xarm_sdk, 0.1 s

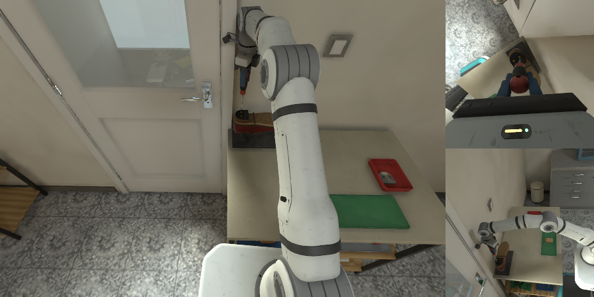R 751 128 345, 3 0 -100, 92 -39 3, 31. Base. Head 5 50. Camera 0 156 820, 63 5 -77, 8 -100 0
arm.set_servo_cartesian([750.7, 127.7, 345.4, 178.1, -0.6, 67.3])
arm.set_gripper_position(241)
base.move(0.0, 0.0, 0.0)
head.move(4.6, 50.4)

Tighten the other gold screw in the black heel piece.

arm.set_servo_cartesian([752.0, 126.8, 341.0, 177.9, -0.1, 87.3])
arm.set_gripper_position(169)
base.move(0.1, 0.0, 0.0)
head.move(4.7, 50.3)
